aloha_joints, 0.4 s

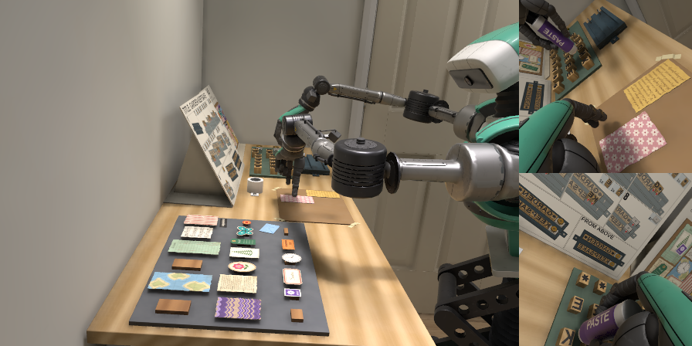R joints 110 46 -87 71 -97 67 -164, 692 -272 110, -9 -1 -100, 98 17 -9, 24, tips 14 26 124, 23 65 125, 6 64 125, -10 43 56, -22 42 51. L joints 101 27 -85 84 93 -58 -12, 588 -28 48, 0 2 -100, -41 91 1, 96, tips 15 10 124, 24 -104 125, 6 -104 126, -10 -40 66, -22 -39 59. Torso joints 155. Base. Camera 220 1129 440, 36 -89 -28, -92 -39 6
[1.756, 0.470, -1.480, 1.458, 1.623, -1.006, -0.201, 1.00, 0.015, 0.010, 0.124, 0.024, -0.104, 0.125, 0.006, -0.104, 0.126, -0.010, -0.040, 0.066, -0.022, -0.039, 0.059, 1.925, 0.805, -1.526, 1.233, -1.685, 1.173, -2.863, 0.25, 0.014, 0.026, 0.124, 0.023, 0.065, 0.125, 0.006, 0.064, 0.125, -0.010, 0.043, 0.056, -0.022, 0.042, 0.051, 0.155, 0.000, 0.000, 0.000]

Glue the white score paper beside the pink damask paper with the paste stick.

[1.777, 0.518, -1.450, 1.471, 1.642, -1.045, -0.207, 0.71, 0.015, -0.004, 0.126, 0.024, -0.092, 0.126, 0.006, -0.092, 0.126, -0.010, -0.040, 0.065, -0.021, -0.039, 0.059, 1.926, 0.805, -1.527, 1.240, -1.688, 1.174, -2.855, 0.09, 0.017, 0.041, 0.120, 0.022, 0.055, 0.122, 0.006, 0.058, 0.123, -0.010, 0.042, 0.056, -0.022, 0.042, 0.051, 0.155, 0.000, 0.000, 0.000]
